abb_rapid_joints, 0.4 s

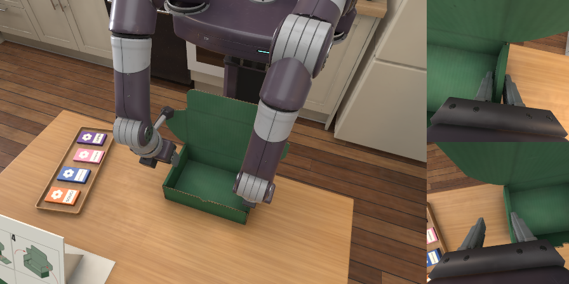R joints -9 58 23 72 5 49 4, 418 -116 92, -39 0 -92, -2 100 1, 57. L joints -6 70 20 69 5 48 3, 396 138 29, -45 -1 -89, -1 100 -1, 26. Torso joints 866. Base. Camera 813 163 741, -59 -21 -78, -35 94 1
T_ROB_R: MoveAbsJ [-9.2,57.8,23.1,72.5,5.0,49.1,3.8], vmax, fine, tool0;
T_ROB_R: g_MoveTo 57.0;
T_ROB_L: MoveAbsJ [-6.3,69.7,20.4,68.7,4.8,47.6,2.7], vmax, fine, tool0;
T_ROB_L: g_MoveTo 25.6;
Set_torso [865.7];
Set_base [0.0,0.0,0.0];

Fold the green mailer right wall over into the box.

T_ROB_R: MoveAbsJ [-9.6,58.6,23.1,71.9,4.3,48.7,5.0], vmax, fine, tool0;
T_ROB_R: g_MoveTo 57.5;
T_ROB_L: MoveAbsJ [-6.3,66.1,21.1,70.9,4.2,45.0,3.3], vmax, fine, tool0;
T_ROB_L: g_MoveTo 57.2;
